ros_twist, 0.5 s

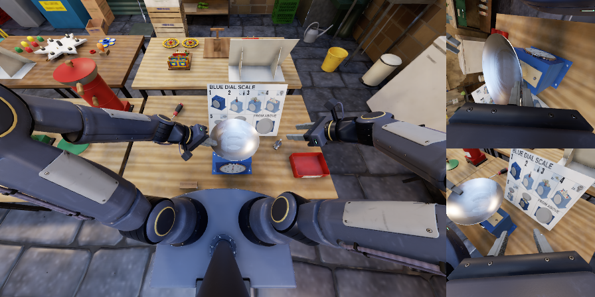R 361 -275 315, 48 47 -74, 71 -71 0, 54. L 344 40 255, 16 -69 -70, -17 68 -71, 3. Base. Head 0 62. Camera 37 0 788, 47 0 -88, 0 -100 0

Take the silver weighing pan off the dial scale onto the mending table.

right_twist: {linear: {x: -0.001, y: 0.000, z: 0.000}, angular: {x: 0.00, y: 0.00, z: 0.00}}
right_gripper: {position: 0.054}
left_twist: {linear: {x: 0.000, y: 0.002, z: 0.046}, angular: {x: 0.00, y: 0.00, z: 0.00}}
left_gripper: {position: 0.000}
cmd_vel: {linear: {x: 0.000, y: 0.000}, angular: {z: 0.000}}
head: {pan: 0.00, tilt: 0.00}
